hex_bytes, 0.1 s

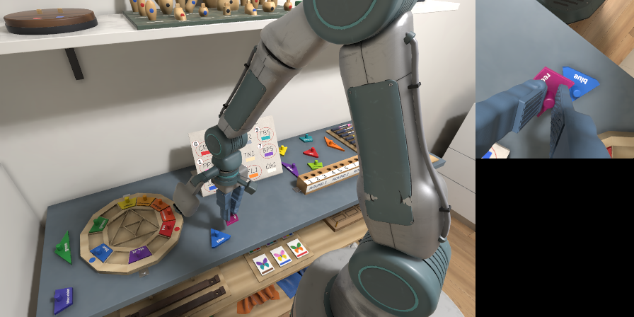R -28 571 507, -1 100 -3, -70 -3 -71, 11. Base. Camera 1467, 0 59 80, 100 -1 0

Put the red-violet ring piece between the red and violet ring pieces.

7AC86C80280180263DE8D800800800
